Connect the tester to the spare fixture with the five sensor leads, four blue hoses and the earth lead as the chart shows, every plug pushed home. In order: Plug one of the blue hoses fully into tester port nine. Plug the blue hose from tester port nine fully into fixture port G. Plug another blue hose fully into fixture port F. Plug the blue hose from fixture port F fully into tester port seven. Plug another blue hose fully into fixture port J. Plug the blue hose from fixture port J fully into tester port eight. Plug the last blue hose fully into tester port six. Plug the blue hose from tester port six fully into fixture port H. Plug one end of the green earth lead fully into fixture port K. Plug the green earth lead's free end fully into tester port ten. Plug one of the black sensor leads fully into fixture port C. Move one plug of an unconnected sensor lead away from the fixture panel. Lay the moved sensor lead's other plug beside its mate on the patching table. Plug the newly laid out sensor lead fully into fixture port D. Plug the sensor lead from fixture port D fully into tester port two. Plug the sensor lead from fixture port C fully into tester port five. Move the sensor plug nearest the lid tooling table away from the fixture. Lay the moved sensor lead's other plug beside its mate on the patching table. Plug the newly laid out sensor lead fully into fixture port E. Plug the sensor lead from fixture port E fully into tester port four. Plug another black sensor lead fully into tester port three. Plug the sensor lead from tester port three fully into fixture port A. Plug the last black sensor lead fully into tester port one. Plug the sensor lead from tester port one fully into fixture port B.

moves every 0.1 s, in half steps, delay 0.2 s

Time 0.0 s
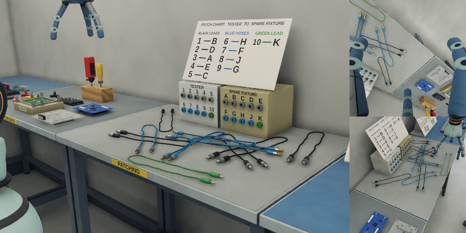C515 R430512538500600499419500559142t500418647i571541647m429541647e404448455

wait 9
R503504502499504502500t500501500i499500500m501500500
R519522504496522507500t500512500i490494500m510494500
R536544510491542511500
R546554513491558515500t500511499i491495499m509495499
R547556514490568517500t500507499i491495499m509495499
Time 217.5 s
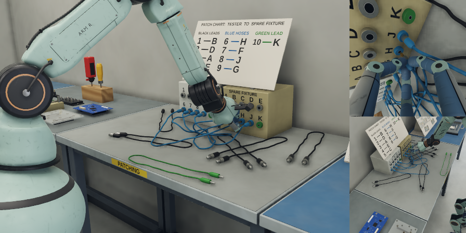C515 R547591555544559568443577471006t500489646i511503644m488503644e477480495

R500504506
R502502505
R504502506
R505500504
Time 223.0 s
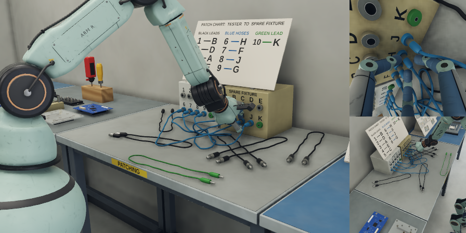C515 R549592559545558568443577472028t500479647i519512647m480511647e478482497

R479476470499500502500i502500500m501500500
R469464453498504506500i500499500m503499499
R462460442493514517500i499499499
R460464437489524528500i496498499
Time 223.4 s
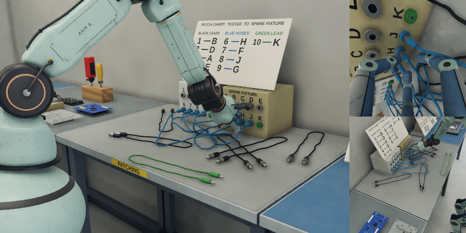C515 R546590554545559567442577472032t500479647i524513648m479512648e476479495

R461470440487532529500i495498499
R463476445485534528500
R465478448484538524500
R466480448484540519500
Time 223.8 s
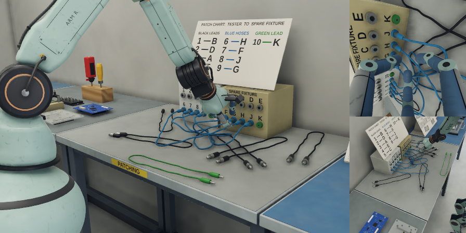C515 R538582540545570556427564478028t500479647i521511647m481511647e464466489

R472486457486536514500
R480492469491528507500
R482496476491524507500
R479496477491522507500
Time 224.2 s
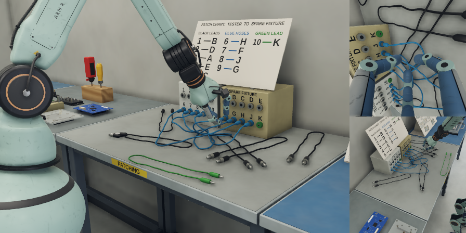C515 R531578529547581535414552495027t500479647i519511647m481511647e453458486

R476494467489530506500
R471494454485542505500
R466498448481546499500
R468502451483544495500
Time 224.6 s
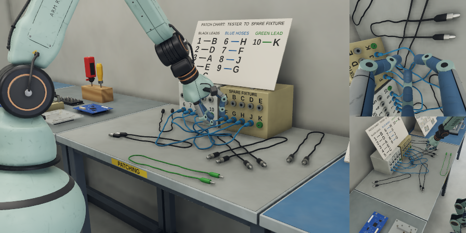C515 R526577522548586520412547508027t500479647i519511647m481511647e448455485

R469504453483540493500
R469508453482538491500
R469512453482534486500
R468514451481530482500
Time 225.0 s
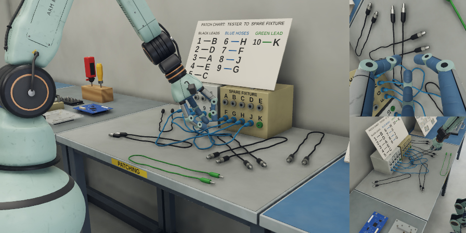C515 R520577510552585493420552530027t500479647i519511647m481511647e444453486

R467516446480528479500
R467520442481524478500
R475528443481520478500
R486538447482516480500
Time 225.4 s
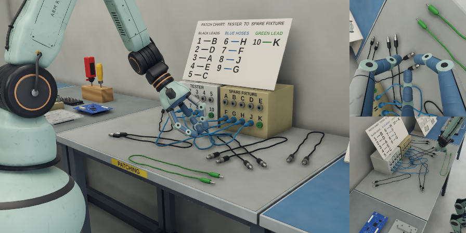C515 R513579499558575469436566539027t500479647i519511647m481511647e445455490

R499542459487512489500
R509538476493506495500
R510526487
R504512495500500500500
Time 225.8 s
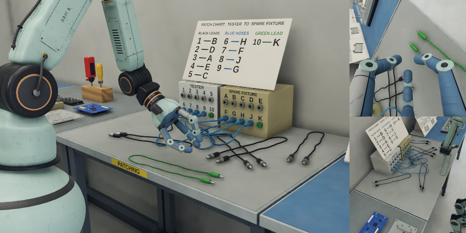C515 R510586487563562454450578538027t500479647i519511647m481511647e452463500

hold
R500500500
Rt500501500i498499500m501499500
R509506493t500503499i495497498m504497498
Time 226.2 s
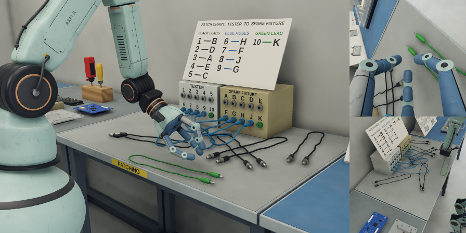C515 R511589485563561452451579537027t500479647i519511647m481511647e456466501

R522512483t500511495i486492493m514492493
R533520476t500505498i494497497m506497497
R538528474t500509496i488493494m512493494
R531532476t500498502i501501502m498501502
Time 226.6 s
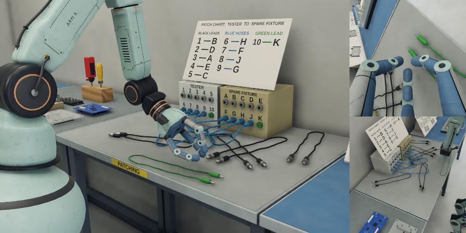C515 R514591483563562453451579537010t500485644i511506643m489506643e458467501

R521530485t500494503i508505504m493504504
R512530492
R503534497t500496502i507504503m494504503
R500526500
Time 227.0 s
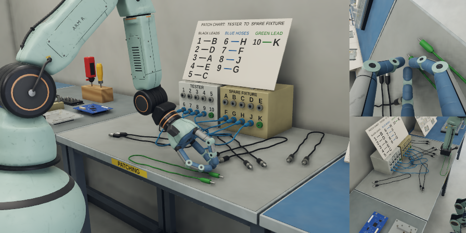C515 R520598478563562452451579537013t500484645i512507645m488507645e466473501

R500512500
Ri501505502
Ri502506502m498506502
Rt500501500i500505502m501504502
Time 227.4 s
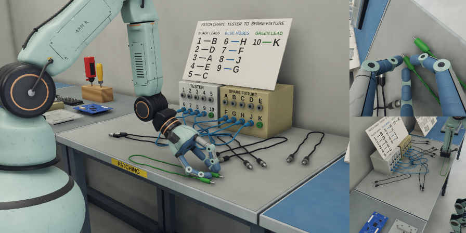C515 R520602478563561453451579537017t500481647i515504645m485505645e469477503

Rt500509500i480493488m519493490
hold
Ri484495491m515495492
Rt500504499i487499493m513499493
Rt500506498i487499494m513499494
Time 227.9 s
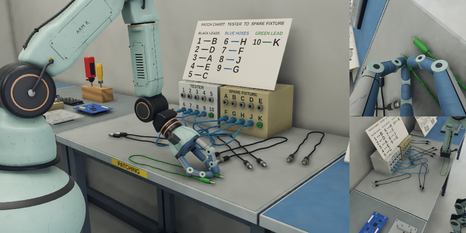C515 R520603478563562453451579537006t500488647i510501642m489501643e470477503

Rt500507498
Rt500508497m513499494
hold
hold
R500488500
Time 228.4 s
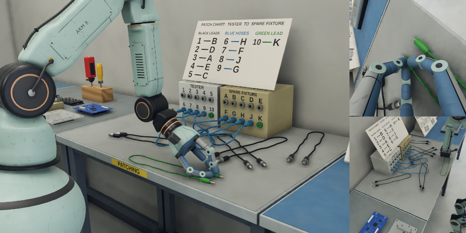C515 R520602478563561452451579537005t500490647i510502643m489502643e470477503

R499472502
R497456501
R495448502
R497466503
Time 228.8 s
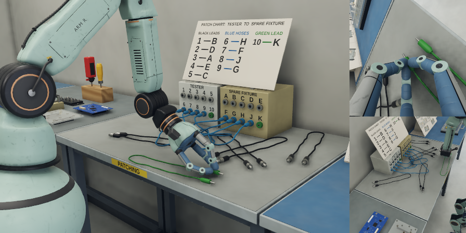C515 R520598478563562453451579537003t500492646i510504643m490502643e468475501

R499490502
hold
hold
R504470506502500501500
